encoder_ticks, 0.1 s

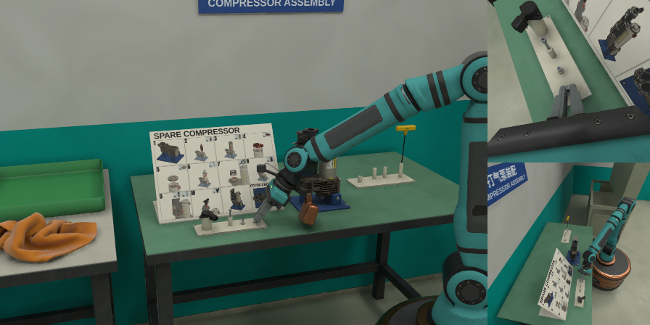R joints -46 -1 126 29 23 137, 473 483 768, 24 52 -82, 91 -42 0, 7. Camera -814 1163 1444, 85 -42 -32, -44 -90 0
1528,2040,3484,2373,2313,3611,7

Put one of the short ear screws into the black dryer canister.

1528,2028,3473,2348,2334,3639,0
